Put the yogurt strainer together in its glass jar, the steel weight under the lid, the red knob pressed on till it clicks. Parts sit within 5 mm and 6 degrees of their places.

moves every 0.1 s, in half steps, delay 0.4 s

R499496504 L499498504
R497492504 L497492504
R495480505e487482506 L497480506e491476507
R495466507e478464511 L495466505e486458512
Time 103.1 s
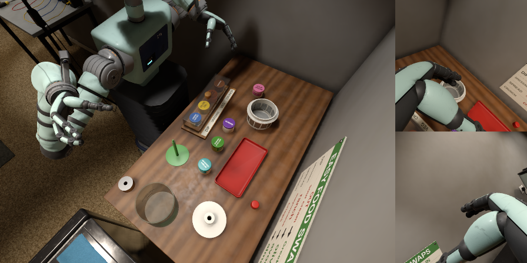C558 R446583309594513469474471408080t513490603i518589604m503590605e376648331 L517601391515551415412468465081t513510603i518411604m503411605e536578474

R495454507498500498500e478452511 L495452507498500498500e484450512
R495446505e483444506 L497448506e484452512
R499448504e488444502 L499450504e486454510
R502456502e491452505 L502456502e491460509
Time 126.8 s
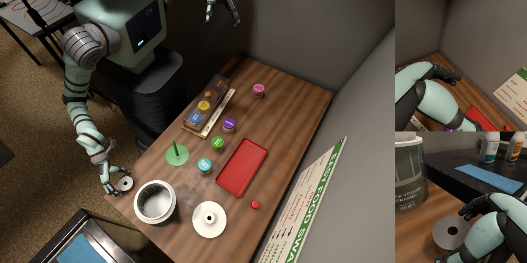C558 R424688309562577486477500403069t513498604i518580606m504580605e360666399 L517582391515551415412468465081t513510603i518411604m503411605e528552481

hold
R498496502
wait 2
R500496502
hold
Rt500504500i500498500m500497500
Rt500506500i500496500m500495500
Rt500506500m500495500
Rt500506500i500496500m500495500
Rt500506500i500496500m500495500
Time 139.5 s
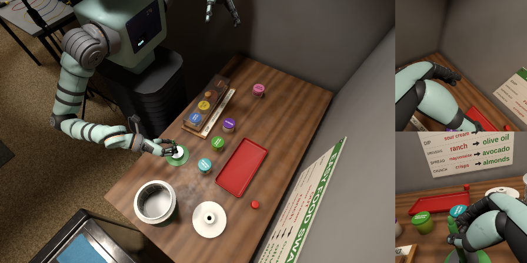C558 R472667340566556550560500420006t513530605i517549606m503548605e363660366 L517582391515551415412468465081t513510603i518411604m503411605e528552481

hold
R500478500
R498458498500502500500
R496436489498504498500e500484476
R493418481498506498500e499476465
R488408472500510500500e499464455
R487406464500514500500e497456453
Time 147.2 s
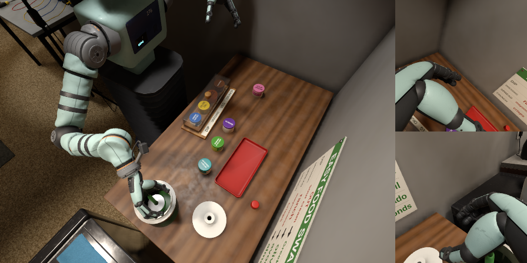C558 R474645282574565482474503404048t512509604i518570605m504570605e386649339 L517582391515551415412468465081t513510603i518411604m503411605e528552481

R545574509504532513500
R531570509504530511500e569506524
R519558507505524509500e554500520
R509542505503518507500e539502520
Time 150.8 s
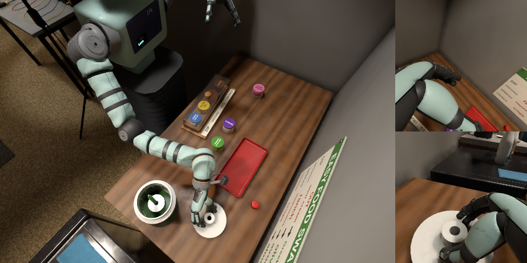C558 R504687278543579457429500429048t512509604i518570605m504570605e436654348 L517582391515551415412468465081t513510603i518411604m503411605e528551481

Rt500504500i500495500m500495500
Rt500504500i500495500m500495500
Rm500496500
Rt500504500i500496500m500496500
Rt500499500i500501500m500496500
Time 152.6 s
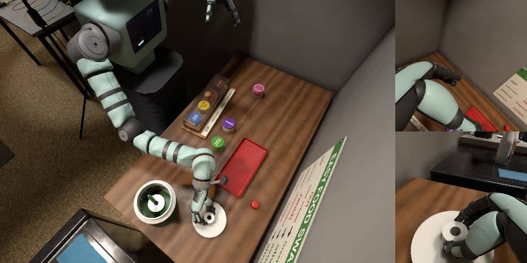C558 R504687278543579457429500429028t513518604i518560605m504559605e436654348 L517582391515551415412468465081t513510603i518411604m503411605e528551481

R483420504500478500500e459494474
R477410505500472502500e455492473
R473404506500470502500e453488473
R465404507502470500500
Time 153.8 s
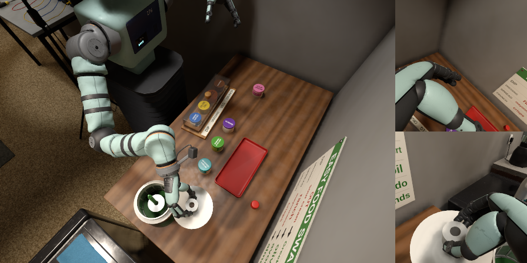C558 R488644282556581482470499405028t513518604i518560605m503559605e409648335 L517582391515551415412468465081t513510603i518411604m503411605e528551481

R427484517502480502500
R443496514502486500500
R462502509502490500500
R481502505
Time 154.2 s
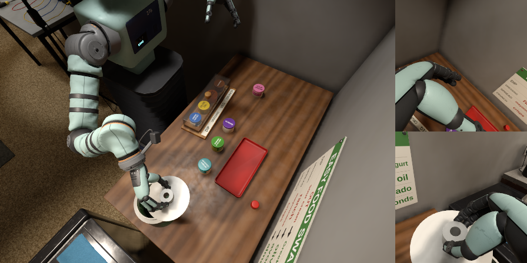C558 R471632285558581493490499401028t513518604i518560605m503559605e393645335 L517582391515551415412468465081t513510603i518411604m503411605e528552481

hold
hold
hold
R500508502500500502500
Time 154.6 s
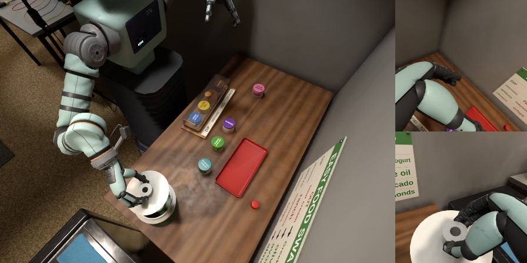C558 R460632288558582500500500400028t512518604i518560605m503559605e385646338 L517581391515551415412468465081t513510603i518411604m503411605e528552481

R500522500
R500524500
R500522502
R498520502
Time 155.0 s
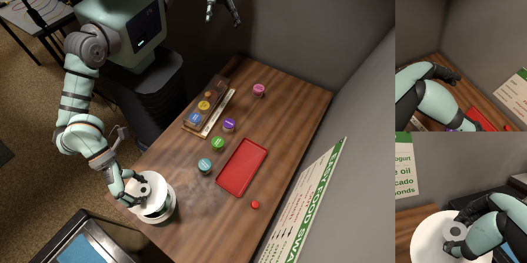C558 R460633287558582500500500400028t512518604i518560605m503559605e385646338 L517582391515551415412468465081t513510603i518411604m503411605e528552481

R497518504
R499518504
R499522504
R500530502
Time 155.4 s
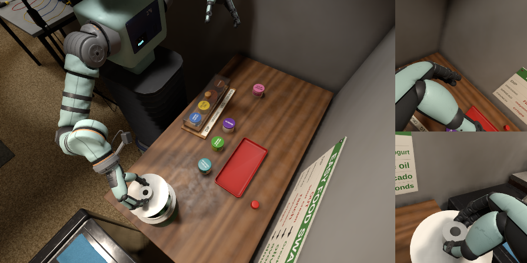C558 R460639287557582500500500400028t512518604i518560605m503559605e385650341 L517582391515551415412468465081t513510603i518411604m503411605e528552481

R502536502
R501536504e505524523
R499532504
R499524504
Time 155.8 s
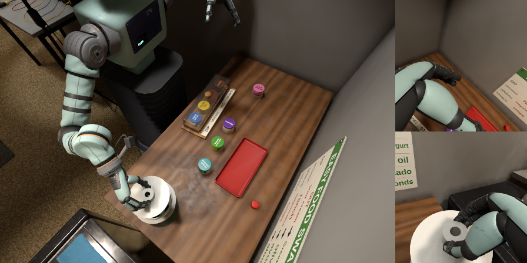C558 R460644287557582500500500400028t512518604i518560605m503559605e384653344 L517582391515551415412468465081t513510603i518411604m503411605e528552481

R499514504
R500504502
hold
hold
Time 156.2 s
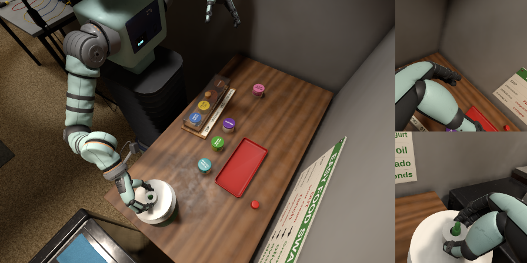C558 R461653287557582500500500400028t512518604i518560605m503559605e385658348 L517582391515551415412468465081t513510603i518411604m503411605e528551481

hold
Rt500510498i499494499m500496499
Rt500499500i500499500m500499500
Ri500501500m500501500
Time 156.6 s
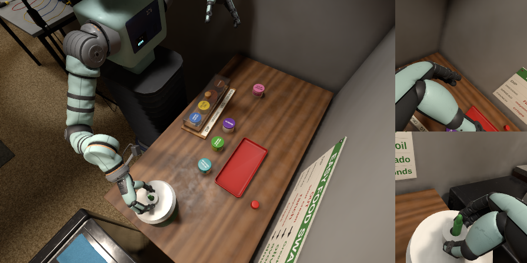C558 R461654287557582500500500400028t512518604i518560605m503559605e385658349 L517582391515551415412468465081t513510603i518411604m503411605e528551481

Rt500499500i500502500m500502500
Rt500499500i500502500m500503500
Rt500498500i500503500m500503500
Rt500493500i500508500m500509500
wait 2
Rt501498500
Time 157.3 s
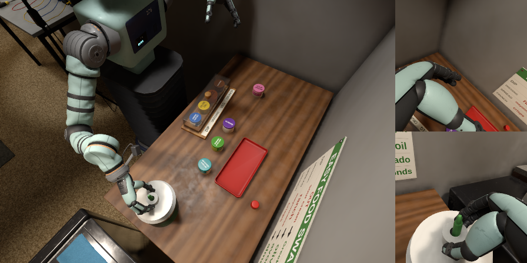C558 R461654287557582500500500400035t512515605i518563606m503562605e385658348 L517582391515551415412468465081t513510603i518411604m503411605e528551481

hold
hold
Ri499500500
hold
hold
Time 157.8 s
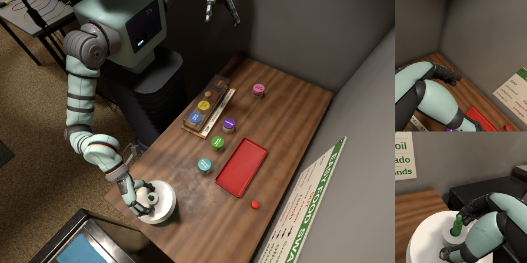C558 R461654287557582500500500400048t513509605i518570606m503570606e385658348 L517582391515551415412468465081t513510603i518411604m503411605e528551481

R487484504
R475472504
R471468504
R481468503
R518478503
R558490503
R586500505
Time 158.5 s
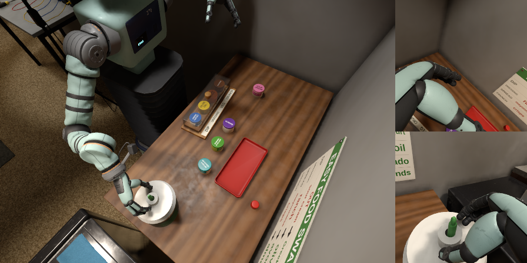C558 R457651287557582500500500400048t513509605i517570605m503570605e382656348 L517582391515551415412468465081t513510603i518411604m503411605e528551481

R600504505498500498500
R606508506
R606514506498498498500
R604518505499498496500
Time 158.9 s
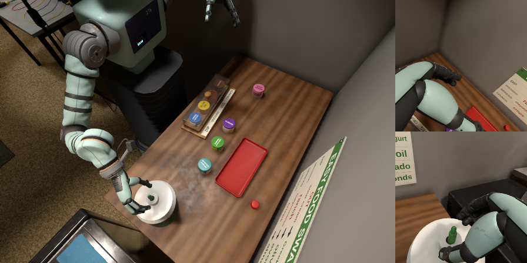C558 R462648287557582500500500400048t513509605i517570605m503570605e386655345 L517581391515551415412468465081t513510603i518411604m503411605e528552481

R602522505
R602528505
R602532505500500498500
R600536507501498496500
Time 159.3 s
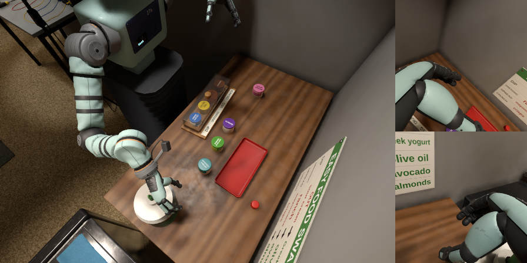C558 R485651287558582500500500400048t513509605i517570605m503570605e403655341 L517582391515551415412468465081t513510603i518411604m503411605e528551481

R598542506499498496500
R594548506
R588554505498500498500
R576556503
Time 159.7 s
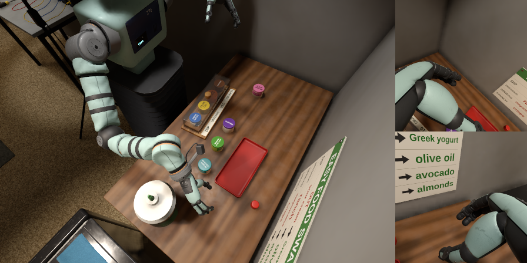C558 R510658288559581501501501400048t513509605i517570605m503570605e425653342 L517582391515551415412468465081t513510603i518411604m503411605e528551481

R562556503499500496500
R544546504
R523532505
R508516503
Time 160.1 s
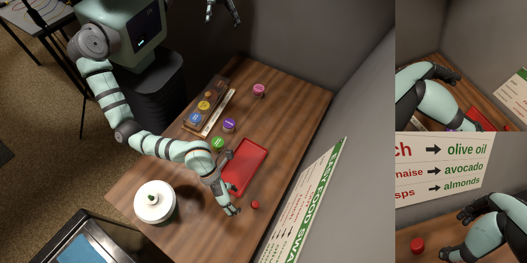C558 R529668288560580501502500400048t513509605i517570605m503570605e436650345 L517582391515551415412468465081t513510603i518411604m503411605e528551481

R500504502
hold
hold
R507510505t500503500i500498500m500497500
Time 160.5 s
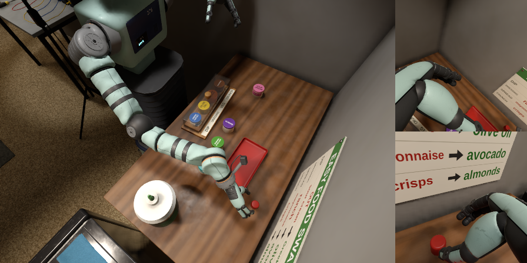C558 R539679288561579501502500400048t513509605i517570605m503570605e446646347 L517582391515551415412468465081t513510603i518411604m503411605e528551481

R518524505t500507500i500496500
R521530505t502526495i500484498m500491498
R520532503t500506499i500496499m500497499
R516526502500500500500t499494500i500503500m500501500
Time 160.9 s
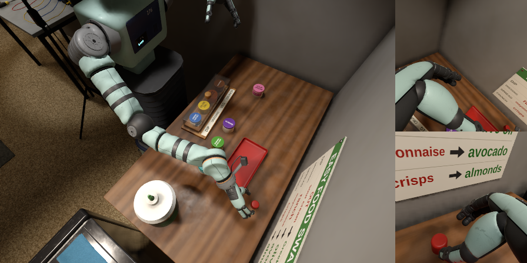C558 R540680288561579501502500400048t513509605i517570605m503570605e446646348 L517581391515551415412468465081t513510603i518411604m503411605e528551481

R510516503t499487502
R503506505
hold
hold
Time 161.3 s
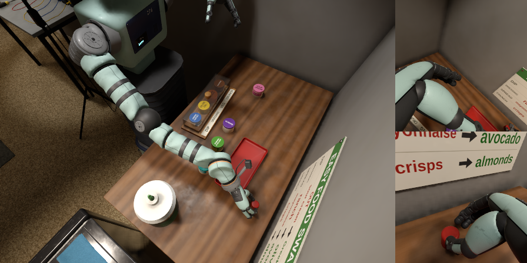C558 R545689288561579501502500400031t513520603i517563605m503564605e455640350 L517582391515551415412468465081t513510603i518411604m503411605e528551481

hold
hold
hold
R495494505
hold
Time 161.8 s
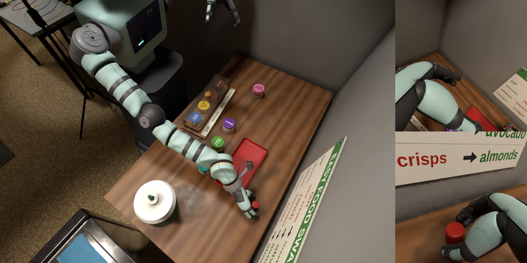C558 R546690289561579501502500400041t513512605i517566605m503566605e457638351 L517582391515551415412468465081t513510603i518411604m503411605e528551481

R493494503
hold
hold
R500496502
R502496500
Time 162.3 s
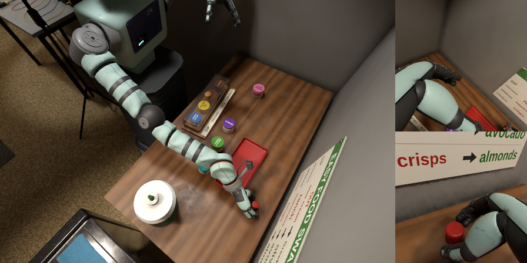C558 R545690289561579501502500400042t513512605i517566605m503566605e456639351 L517582391515551415412468465081t513510603i518411604m503411605e528551481

hold
hold
hold
Rt500504500i500497500m500498500
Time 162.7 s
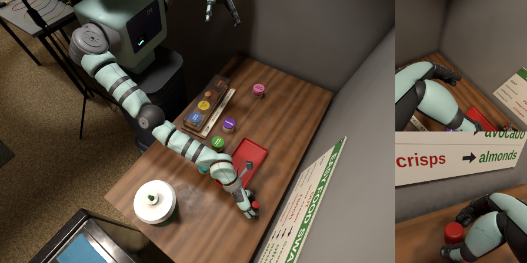C558 R546690288561579501502500400042t513512605i517566605m503566605e457639351 L517582391515551415412468465081t513510603i518411604m503411605e528551481

Rt500507500i500495500m500495500
hold
Rt500505500i500495500m500495500
Rt500505500i500495500m500495500
Ri500495500m500495500
Rt500505500i500495500m500495500
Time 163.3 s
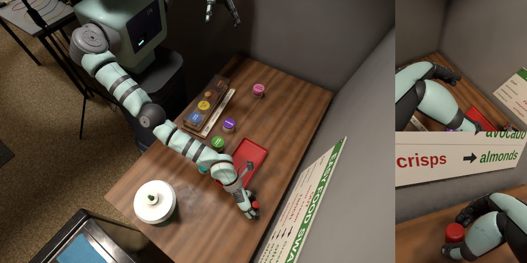C558 R546690288561579501502500400036t513515605i517564605m503564605e458637351 L517582391515551415412468465081t513510603i518411604m503411605e528551481

Rt500500499i501500500m500495500
Rt500507498i500497499m500499499
Rt501514496i500493498m500498499
Rt501520494i499489497m500496498
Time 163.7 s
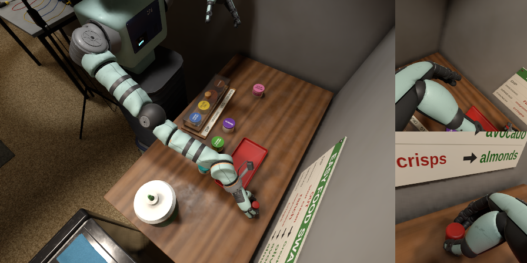C558 R546690288561579501502500400025t513521605i517558605m503558605e458637351 L517582391515551415412468465081t513510603i518411604m503411605e528551481

Rt501518495
Ri499488497m501494498
hold
hold
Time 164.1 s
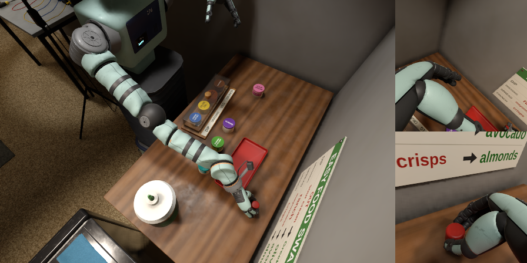C558 R546690288561579501502500400022t513522604i518557605m503557605e458637351 L517582391515551415412468465081t513510603i518411604m503411605e528551481

R495478503
R491458505
R479438505
R465422503500498500500e449528476
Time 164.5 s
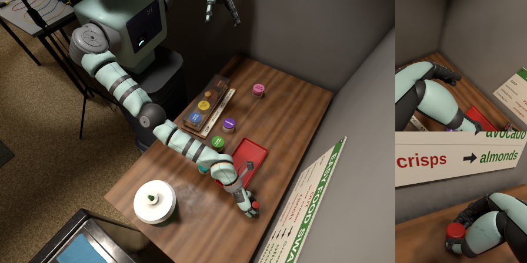C558 R546690288561579501502500400022t513523604i517557605m504557605e458637351 L517582391515551415412468465081t513510603i518411604m503411605e528551481

R453414501e447522474
R443412502e449520476
R433414500500500502500e451516479
R427418501
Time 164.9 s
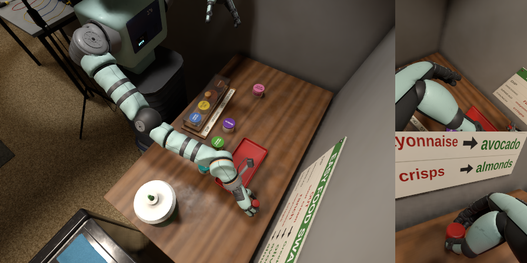C558 R543680288561579501502500400022t513523604i517557605m504557605e449644348 L517582391515551415412468465081t513510603i518411604m503411605e528551481

R421426500
R415432500
R411438501
R409444501502500502500
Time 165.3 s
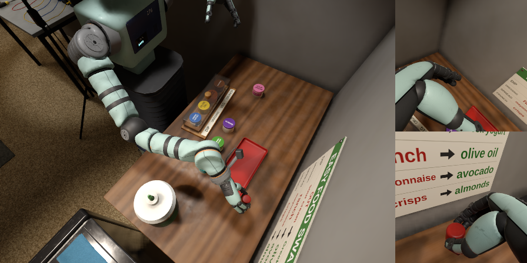C558 R532664288561579501502499400022t513523604i517557605m504557605e439648344 L517582391515551415412468465081t513510603i518411604m503411605e528551481

R405452500t503517495e442502485
R401456499
R399462501
R399468501500500502500
